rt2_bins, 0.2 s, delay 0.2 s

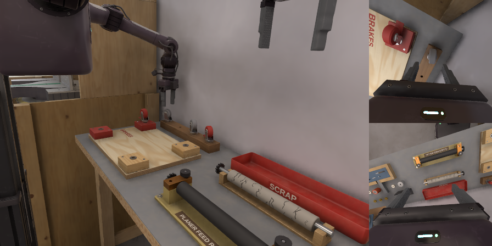R 436 -373 1294, 0 0 -100, 0 100 0, 110. L 540 458 996, -1 0 -100, 87 50 -1, 60. Base. Camera 77 -716 1285, 41 86 -30, 91 -42 3

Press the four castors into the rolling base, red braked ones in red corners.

0 128 128 128 128 128 128 0 127 128 127 128 128 128 117 128 128 128
